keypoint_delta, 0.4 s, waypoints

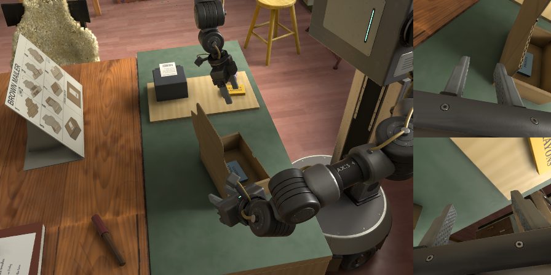R 54 816 1088, 32 94 -11, 30 1 96, 79. L 4 767 608, -49 50 71, 83 0 56, 36. Base. Camera 1670, -3 69 73, 100 4 0

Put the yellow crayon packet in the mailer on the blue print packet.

R499514602539500525471499533 L500500500500500500500500500 B500500500
